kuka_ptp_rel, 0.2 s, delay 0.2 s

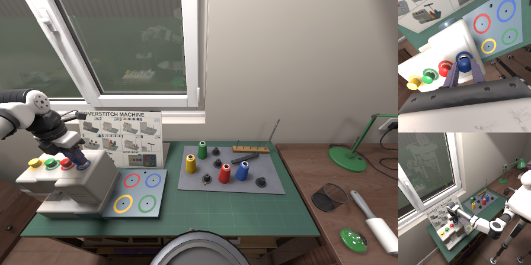R joints -101 110 89 93 70 90 -159, 563 420 255, 0 -1 -100, -22 -98 1, 28. Torso joints 621. Base. Head 0 42. Camera 254 0 659, 74 0 -67, 0 -100 0

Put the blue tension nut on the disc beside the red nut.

PTP_REL {A1 0.03, A2 -0.06, A3 0.07, A4 0.02, A5 0.07, A6 -0.07, A7 -0.03}
GRIP(21.9)
